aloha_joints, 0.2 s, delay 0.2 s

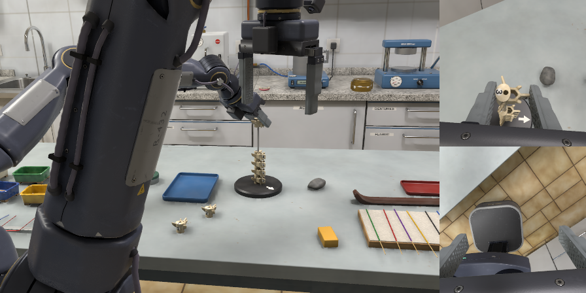R joints -28 16 -10 72 -16 98 17, 443 -184 365, 0 0 -100, 0 -100 0, 110. L joints 2 60 32 48 112 -42 29, 800 122 206, 73 -8 -68, -11 -99 0, 39. Torso joints 526. Camera -86 -553 506, 69 65 -32, 68 -74 -3
[0.037, 1.047, 0.567, 0.844, 1.960, -0.733, 0.499, 0.35, -0.482, 0.285, -0.175, 1.261, -0.287, 1.706, 0.289, 1.00, 0.526]

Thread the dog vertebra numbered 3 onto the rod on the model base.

[0.040, 1.053, 0.560, 0.853, 1.951, -0.718, 0.513, 0.26, -0.482, 0.285, -0.175, 1.261, -0.287, 1.706, 0.289, 1.00, 0.526]
